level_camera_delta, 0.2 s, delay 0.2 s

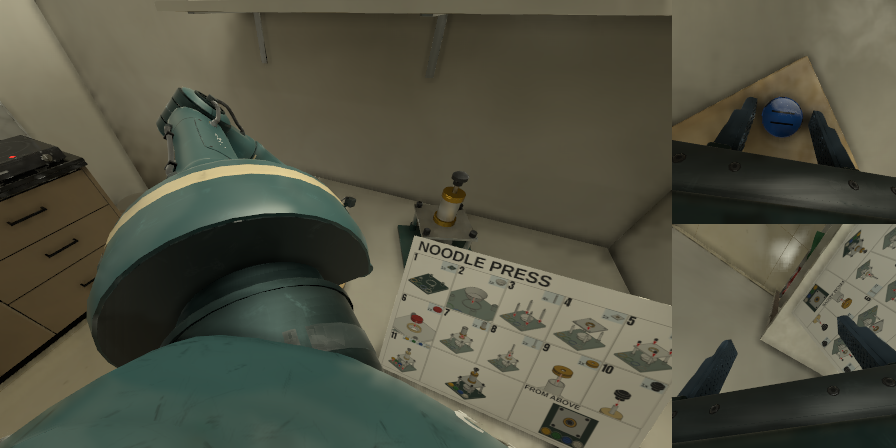R 382 229 -16, 0 100 0, -40 0 92, 110. L 21 560 521, 32 94 14, 43 -1 -90, 58. Base. Head 66 42. Camera 589, 0 66 75, 100 0 0

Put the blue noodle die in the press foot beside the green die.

R500500500 L500500500500500500475 B500500500
